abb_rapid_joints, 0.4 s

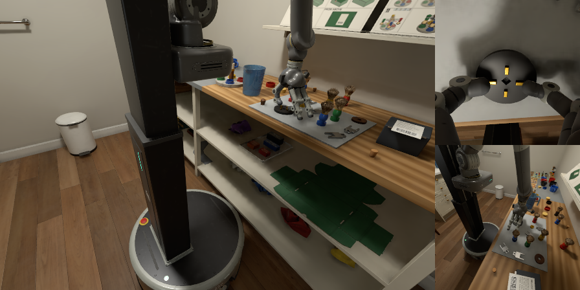R joints 8 41 1 122 -7 20 85, 494 -61 876, 0 0 -100, -10 -99 0, 43, tips 0 -36 158, 30 118 162, 0 30 160, -30 118 163. Torso joints 863. Base. Camera -251 -608 1226, 47 69 -55, 84 -55 3
MoveAbsJ [8.5,40.9,0.7,121.6,-7.2,20.4,84.7], vmax, fine, tool0;
g_MoveTo 43.2;
Set_thumb [0.0,-36.1,158.1];
Set_index [30.3,118.3,162.3];
Set_middle [0.0,30.4,159.5];
Set_ring [-30.3,118.0,162.6];
Set_torso [863.3];
Set_base [0.0,0.0,0.0];

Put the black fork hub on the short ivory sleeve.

MoveAbsJ [8.5,40.4,0.7,121.8,-7.2,20.7,84.6], vmax, fine, tool0;
g_MoveTo 28.1;
Set_thumb [0.0,-31.6,156.1];
Set_index [30.3,106.8,169.8];
Set_middle [0.0,24.9,158.0];
Set_ring [-30.3,110.0,168.3];
